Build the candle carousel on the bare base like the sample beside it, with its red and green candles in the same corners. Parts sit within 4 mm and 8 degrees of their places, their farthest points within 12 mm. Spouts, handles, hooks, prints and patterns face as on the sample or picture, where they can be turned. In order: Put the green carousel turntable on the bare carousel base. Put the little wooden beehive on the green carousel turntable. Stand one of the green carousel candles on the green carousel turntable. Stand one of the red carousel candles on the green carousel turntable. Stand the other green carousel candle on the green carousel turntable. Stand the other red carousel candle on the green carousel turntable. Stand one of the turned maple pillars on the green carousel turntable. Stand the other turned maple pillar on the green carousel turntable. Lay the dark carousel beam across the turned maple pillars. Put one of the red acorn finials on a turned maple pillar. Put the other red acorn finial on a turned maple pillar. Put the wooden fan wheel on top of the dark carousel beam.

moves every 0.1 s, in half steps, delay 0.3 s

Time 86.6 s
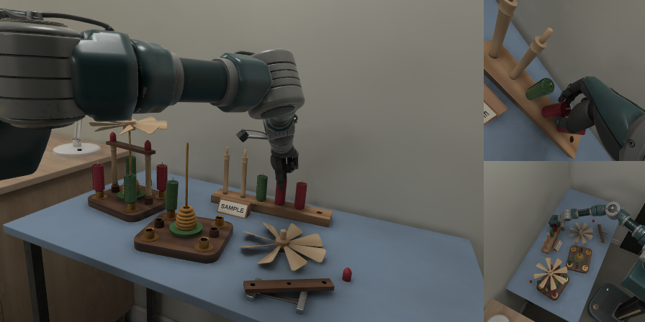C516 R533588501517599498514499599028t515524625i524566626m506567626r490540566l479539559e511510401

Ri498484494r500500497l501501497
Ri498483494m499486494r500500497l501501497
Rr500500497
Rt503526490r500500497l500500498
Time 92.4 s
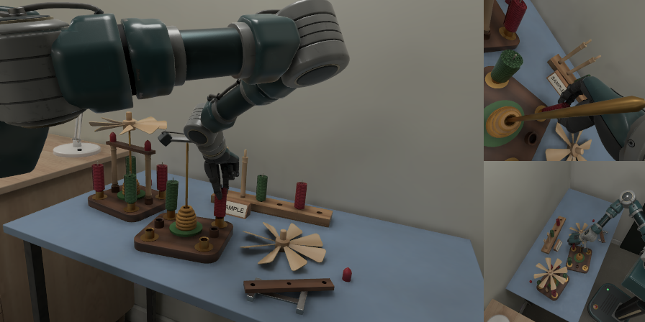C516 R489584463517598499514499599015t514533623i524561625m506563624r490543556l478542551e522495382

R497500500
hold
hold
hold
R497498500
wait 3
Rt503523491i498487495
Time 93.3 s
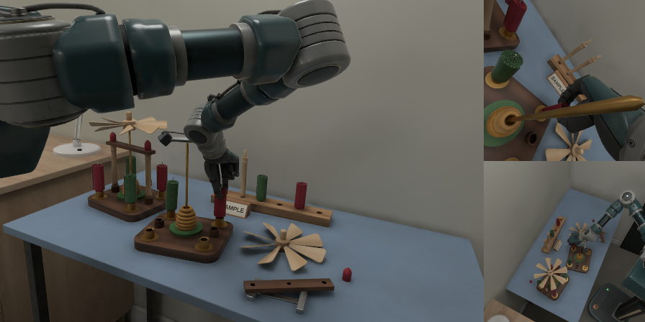C516 R489584463517598498514499599015t515532623i524561625m507563624r490543556l478542551e522494381

R497500500t501512497i499494498m499495498
Rt500499500i500501500m500500501
Rm500501500
Rt500499500i500501500m500502500
Rt500499500i500502500
Rt500498500i500503500m500503500
Rt501491500i500511500m500510500r500500503l500499501
Rt501488500m500511500r500498506l501498505
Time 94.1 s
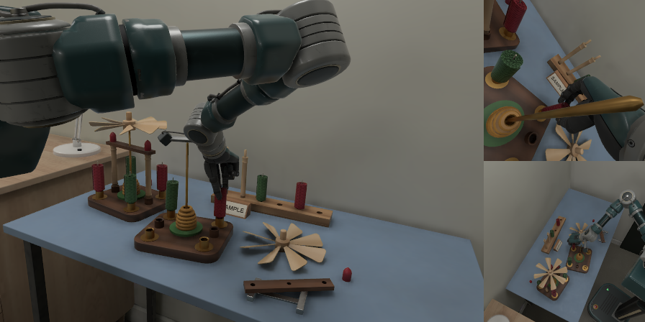C516 R489584463518598499514499599020t514529623i524564625m507565625r490543556l478542551e522494381

Rt500492501m500506500r500499504l500499504
Rr500498505l500499503
Rl501498503
Rr500498503
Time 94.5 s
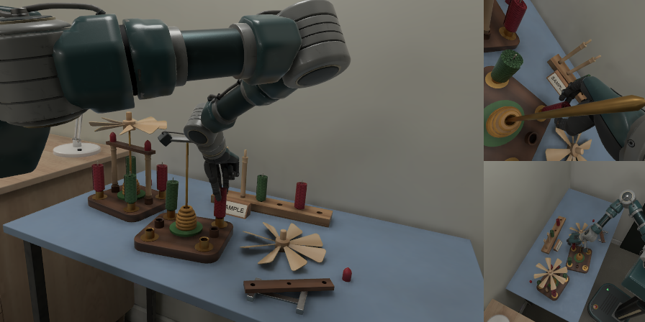C516 R489584463517598498514499599041t515519624i524574625m507576625r490542560l478540554e522495382

R497488500r500500502l501499502
R498472497498500501500r500500502l500500501
R499452498
R498440501l500501501
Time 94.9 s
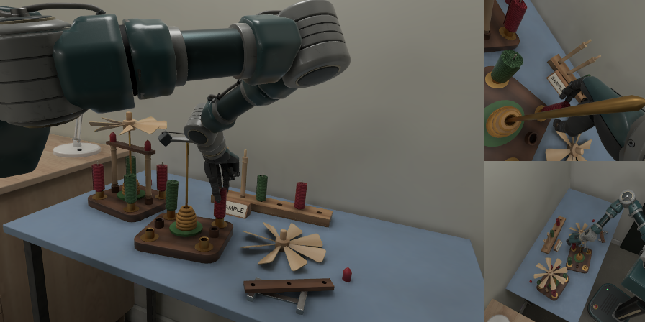C516 R489584463517598498514499599043t515518624i524575625m507575625r490540564l479538557e522494381

R512436521500508503500e492458496
R532440548501518504500l500501501e486462511
R551450572501524507500e482478526
R556466583502530509500e481494537
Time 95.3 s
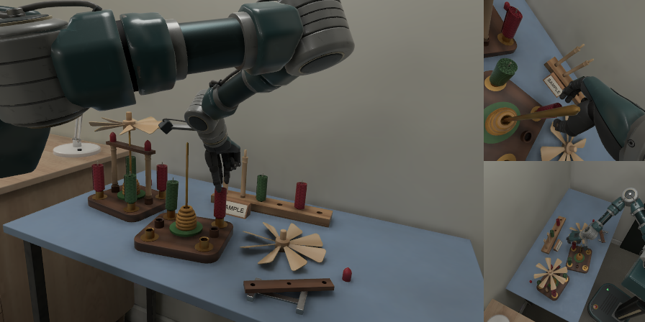C516 R490574463517599498515500599043t515518624i524575625m507575625r490540566l479539558e521487379

R562480586503530510500e480508546
R560492588503526510500
R562506586505518509500
R559522586505512509500
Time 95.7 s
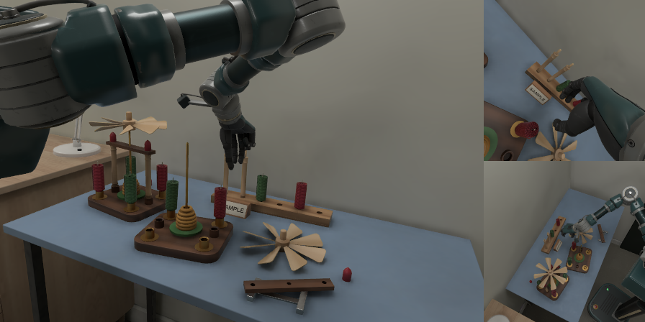C516 R499565476511599496530500595043t515518624i524575625m507575625r490540566l479539559e518484384

R554538577505508506500
R544550567505506506500e470564556
R531552547
R516544528503502500500
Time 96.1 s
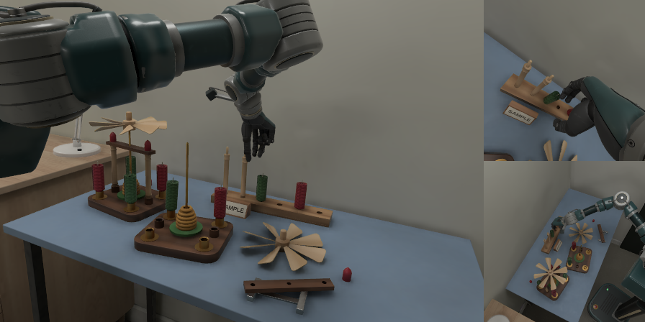C516 R512566495503600497544502590043t515518624i524575625m507575625r490540566l479539559e514491395

R506528511503502500500
hold
hold
R496500498
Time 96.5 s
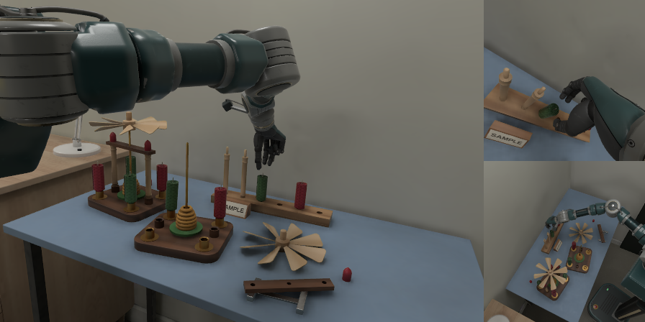C516 R519577506499600499547501588043t515518624i524575625m507575625r490540566l479539559e508503404

hold
hold
hold
R494500499
hold
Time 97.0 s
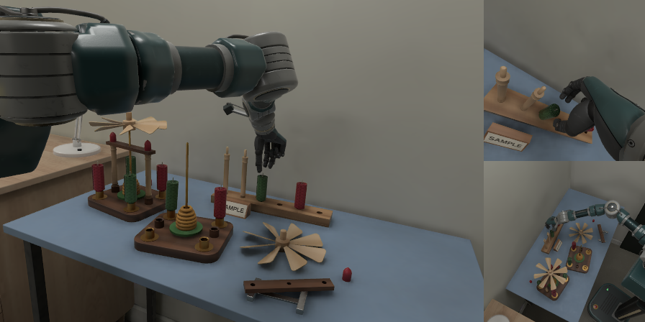C516 R519577506499600500547501588043t515518624i524575625m507575625r490540566l479539559e508503404

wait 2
R496512498
R494526499500500497500
R494536499
R496536501
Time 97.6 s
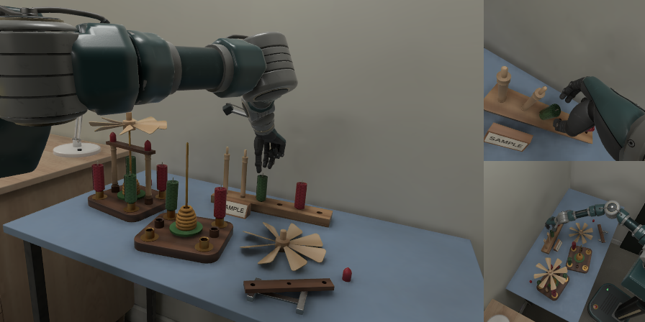C516 R519578506499600500547501588043t515518624i524575625m507575625r490540566l479539559e508504405

R496534498
R496526498
R499514498
hold
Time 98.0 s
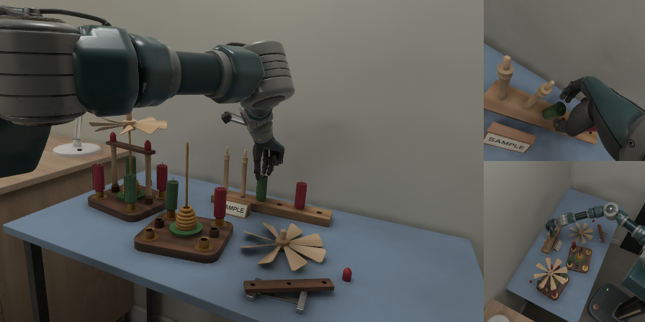C516 R518585507500600499547500588043t515518624i524575625m507575625r490540566l479539559e507509406

hold
hold
R496498498
Rt500503500i500497500m499498501
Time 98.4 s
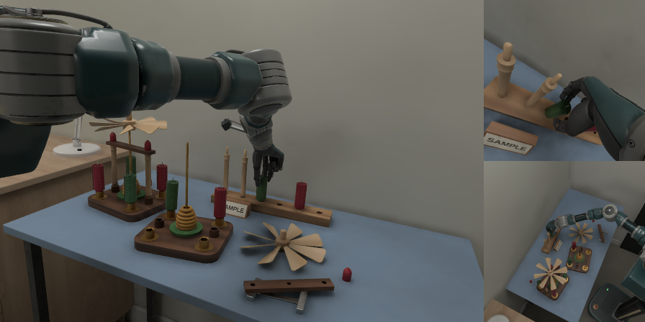C516 R519588507500600500547500588043t515518624i524575625m507575625r490540566l479539559e507510406

Rt500505500i500495500m499496501
Rt500505500i500495500m500495500
Rt500505500i500495500m500494500
Rt500505500i500495500m500494500
Rt500505500i500495500m500495500
Rt500500499i500495500m500499500
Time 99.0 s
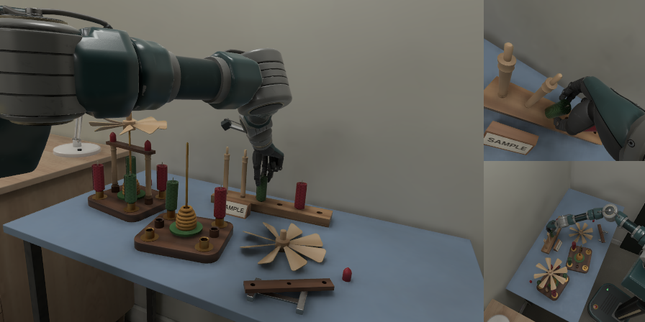C516 R519588507500600500547500588035t515522625i524571625m506572626r490540566l479539559e507510406

Rt501511497i499495499m500495498r500500499
Rt502523493i498491497m500490496r500500497l500500497
Rt504532489i498486495m499485494l501500497
Rt503530489r500500497
